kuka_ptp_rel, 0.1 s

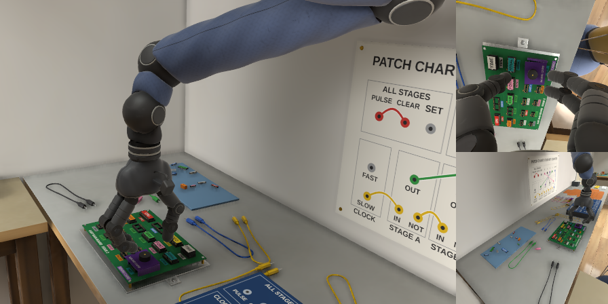R joints 77 67 -114 139 -68 -31 16, 386 -335 73, 2 1 -100, -78 63 -1, 65, tips 0 -52 177, 15 37 166, -15 34 162. Torso joints 840. Camera -346 -635 507, 94 18 -30, 20 -98 4

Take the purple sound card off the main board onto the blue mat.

PTP_REL {A1 -0.05, A2 0.00, A3 -0.01, A4 -0.03, A5 0.04, A6 -0.04, A7 -0.05}
GRIP(45.5)
SET_thumb({thumb_x 0.0, thumb_y 3.1, thumb_z -4.7})
SET_index({index_x 0.0, index_y -3.9, index_z -0.1})
SET_middle({middle_x 0.0, middle_y -1.9, middle_z -0.5})
